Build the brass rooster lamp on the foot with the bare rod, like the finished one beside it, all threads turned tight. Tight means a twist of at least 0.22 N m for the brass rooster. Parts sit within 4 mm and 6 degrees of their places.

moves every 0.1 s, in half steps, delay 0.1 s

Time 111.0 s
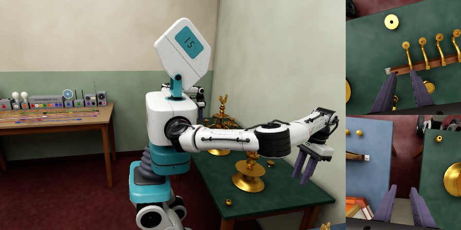C520 R628626411490600499488500599032e570562372 L564658649508600501486500599032e492582614

L488538518500492498500
L496522506
L498508502502498500500
L500500500
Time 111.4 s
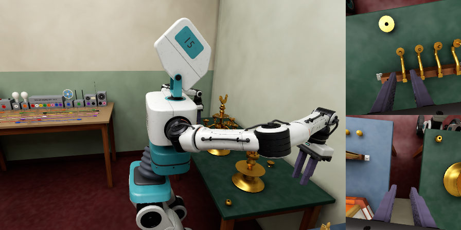C520 R628626410490600499488500599032e570562372 L562664651509600501482500598032e492583614

hold
L500502500
L500522500500502500500
L500544498
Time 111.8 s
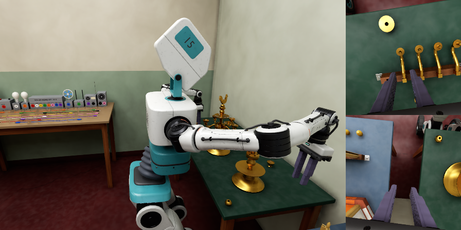C520 R628626410490600499488500599032e570562372 L562666651509600502482500598032e492584614

L500556498
L500556500
L500544500
L500530500
